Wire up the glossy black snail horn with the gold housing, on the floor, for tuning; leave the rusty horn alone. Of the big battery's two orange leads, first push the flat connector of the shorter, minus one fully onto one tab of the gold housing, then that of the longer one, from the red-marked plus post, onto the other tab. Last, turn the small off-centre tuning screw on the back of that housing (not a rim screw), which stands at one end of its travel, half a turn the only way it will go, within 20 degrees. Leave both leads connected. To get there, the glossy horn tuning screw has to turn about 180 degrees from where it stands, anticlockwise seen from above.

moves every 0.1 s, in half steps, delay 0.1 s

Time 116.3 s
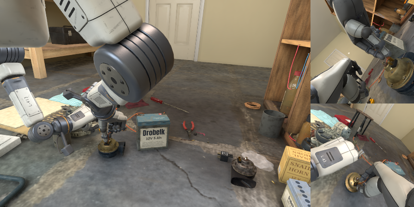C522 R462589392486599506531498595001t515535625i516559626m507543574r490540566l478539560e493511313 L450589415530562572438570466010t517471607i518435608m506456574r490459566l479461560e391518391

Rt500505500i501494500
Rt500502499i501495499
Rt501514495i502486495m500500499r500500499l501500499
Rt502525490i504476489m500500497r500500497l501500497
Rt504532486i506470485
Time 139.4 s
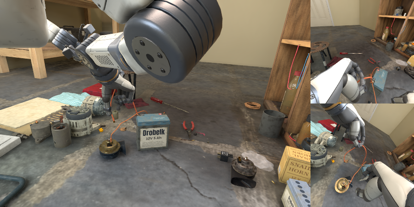C522 R469560386488599509547498588017t515524624i515569625m507544574r490541566l479539559e505501304 L469548418554579470452500413000t518463606i520449607m507455563r490457556l478458551e377484441

hold
hold
R497508508504514501500t500502500i500498500 L506494509501486501500
R494514514508526503500t501508499i501493499m500500498r500500499l500500499 L511488517501474504500
R493516515511528503500t500504499i500497499m499500500r500499500l500499500 L512486521501468504500
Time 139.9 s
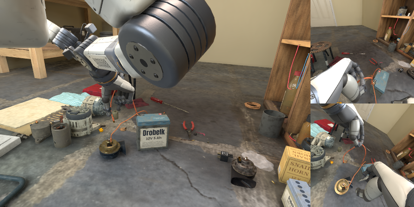C522 R469561387487599512553497585016t515525624i515568625m507544574r490541566l479539559e503503304 L470547419555580475458500409000t518463606i520449607m507455563r490457556l478458551e377485440

R494518517513530502500t501509498i501491498m500500498r500500498l500500498e465530507 L514486523501468504500
R493518518511530503500t499497501i499503501m500500501r500500501l500500501 L514488520501468504500
R491518517510530502500t500496501m500500501r500500501 L512488519501468504500e522548471
R491516517510530502500 L511490514501468504500e526550469
R493516518513528502500 L511492511501468504500
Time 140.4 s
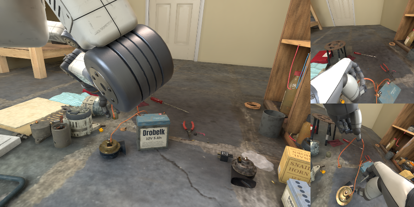C522 R467565392490596525575490566012t515528624i515567625m506544574r490540566l479539560e493511306 L473544425556582492487500401000t518463606i520449607m507455563r490457556l478458551e380497433

R493516518513528502500 L508494509501468501500
R491518517510530502500 L506494506501470501500
R491518517510530502500 L504496499501468501500
R491516517510528502500 L503498494501468499500
R494510511507516502500 L502498493501468499500
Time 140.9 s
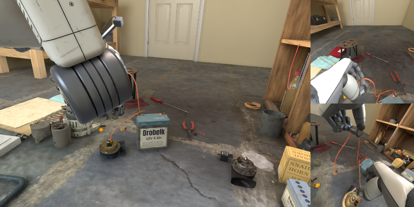C522 R465570398497593537590486541014t515526624i515567626m506544574r490540566l479539560e480518310 L475542427554584510517500401000t518463606i520449607m507455563r490457556l478458551e388511421

L502498493501468499500
L502498490500468497500e532530438
L502500490500468497500e531528426
L502500490501468499500e532522427
L502500490501468499500e536516443
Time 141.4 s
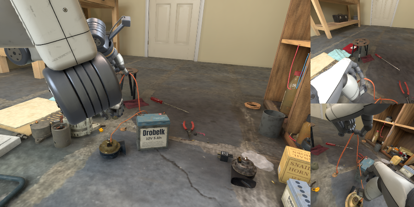C522 R465571399499592539592486537014t515526624i515567626m506544574r490540566l479539560e476519312 L475542425550583526546500411000t518463606i520449607m507455563r490457556l478458551e397520404

L500500492501468499500
L500500492501468499500
L503498492500468497500
L503498492499470499500
L503500494500484500500e522500473
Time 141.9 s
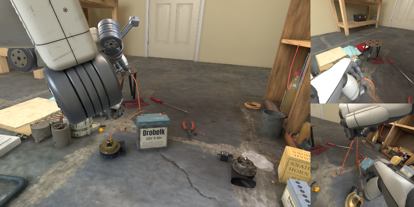C522 R465571399499592539592486537014t515526624i515567626m506544574r490540566l479539560e477519312 L475542423541582541571500429000t518463606i520449607m507455563r490457556l478458551e408523392

hold
L500500500500500500500
hold
hold
hold
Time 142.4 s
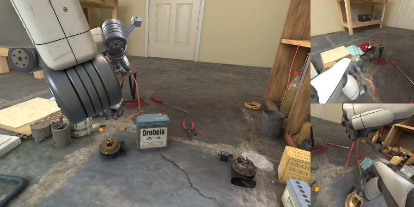C522 R465571399499592539592486537014t515526624i515567626m506544574r490540566l479539560e477519312 L475542422538582543574500433000t518463606i520449607m507455563r490457556l478458551e411523388

hold
hold
hold
hold
hold
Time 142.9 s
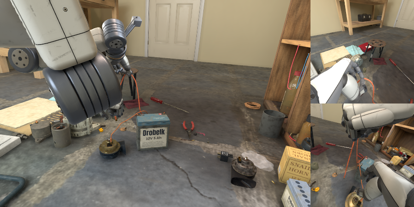C522 R465571399499592539592486537014t515526624i515567626m506544574r490540566l479539560e476519312 L475542422538582542574500433000t518463606i520449607m507455563r490457556l478458551e411523388

hold
hold
hold
R502514523499502499500t500504500i500496500
R504526547497504497500t500505499i500495499m500500499r500500499l500500499e484500552
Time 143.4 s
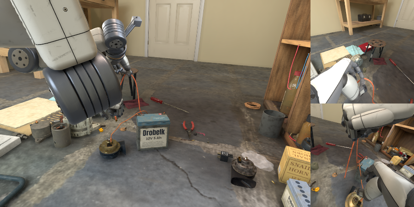C522 R465571399499592539592486537014t515526624i515567626m506544574r490540566l479539560e476519312 L475542422538582542574500433000t518463606i520449607m507455563r490457556l478458551e411523388

R502528554496504499500t500503500i500497500m500500499r499500500e479498562
R499526551496504499500t500505499i501494498r500500499e477498556
R498520541t500500501i500500501m500500501r500500501l501500500
R498508524t500504499i501495499m499500500r500500499
Rt500498501i500502501m500500501r500500501 L500500500
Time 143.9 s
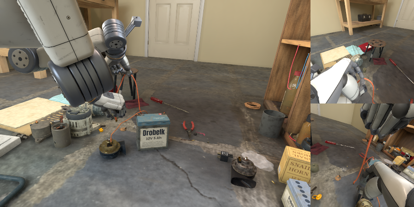C522 R465578412501593536593486534006t515532624i516562625m506544574r490540566l479539559e471519326 L475542422538582542574500433000t518463606i520449607m507455563r490457556l478458551e411523388

R500500500
hold
hold
R498502507497488497500t500501500i500499500e500500497
R497502514494476494500e500500494
R497504517494470494500e502500493
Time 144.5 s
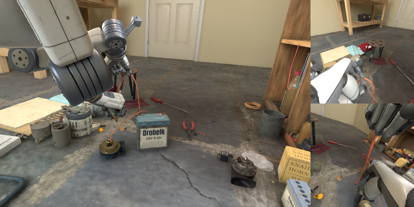C522 R465578414500594535590485540007t515531625i516562626m506544575r490540566l479539559e470519326 L475542422538582542574500433000t518463606i520449607m507455563r490457556l478458551e411523388

R496504515496472496500e503500494
R497502508497484497500e501500499
hold
hold
R499500504500500500500
